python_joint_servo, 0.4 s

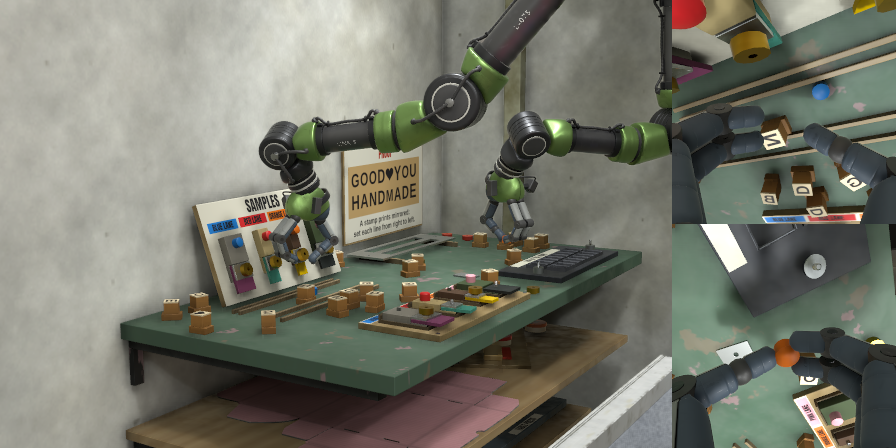R joints -49 -11 108 -34 -83 -111, 341 -8 79, -5 2 -100, -94 34 5, 9, tips 0 -14 128, 12 13 131, -12 13 131. L joints 16 32 50 23 -104 50, 610 350 69, 5 14 -99, -42 -89 -15, 30, tips 0 24 129, 12 -23 131, -12 -23 131. Torso joints 816. Base. Camera -493 1823 435, 56 -81 -16, -82 -57 -1
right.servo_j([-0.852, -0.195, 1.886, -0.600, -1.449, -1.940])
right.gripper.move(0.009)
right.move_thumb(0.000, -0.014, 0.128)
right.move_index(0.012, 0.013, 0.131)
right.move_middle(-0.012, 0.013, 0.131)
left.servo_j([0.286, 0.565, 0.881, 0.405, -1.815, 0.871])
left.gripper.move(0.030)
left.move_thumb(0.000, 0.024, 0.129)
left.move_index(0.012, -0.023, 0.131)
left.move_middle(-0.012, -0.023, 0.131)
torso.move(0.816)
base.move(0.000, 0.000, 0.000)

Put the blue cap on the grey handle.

right.servo_j([-0.852, -0.196, 1.887, -0.600, -1.449, -1.939])
right.gripper.move(0.000)
right.move_thumb(0.000, -0.009, 0.126)
right.move_index(0.012, 0.008, 0.129)
right.move_middle(-0.012, 0.007, 0.128)
left.servo_j([0.265, 0.659, 0.652, 0.378, -1.698, 0.780])
left.move_middle(-0.012, -0.022, 0.130)
